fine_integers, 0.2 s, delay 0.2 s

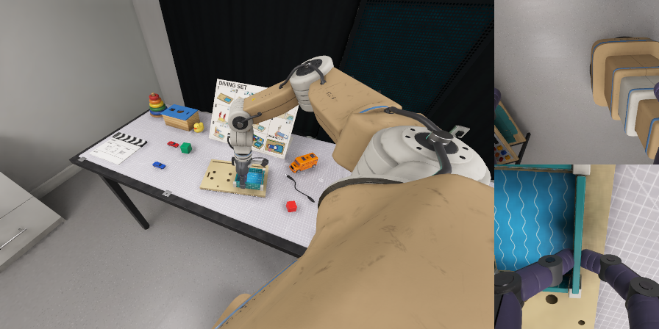R 389 -422 801, 1 -4 -100, -52 85 -4, 0, tips 0 -7 144, 0 8 145. L 404 355 1135, 0 0 -100, 0 -100 0, 126, tips 0 75 146, 0 -74 147. Base. Head -50 45. Camera 74 -63 1382, 45 -54 -71, -77 -64 0
38871,-42220,80134,8492,-30215,657,0,0,-748,14428,0,796,14533,40421,35529,113487,-31415,-2,28,12610,0,7455,14602,0,-7403,14656,0,0,0,-8712,7835

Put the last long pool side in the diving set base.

38898,-42228,79368,8504,-30254,679,0,0,2115,12547,0,-3495,11134,40427,35525,113484,-31411,-1,4,12610,0,7455,14602,0,-7403,14656,11,9,1,-8683,7830
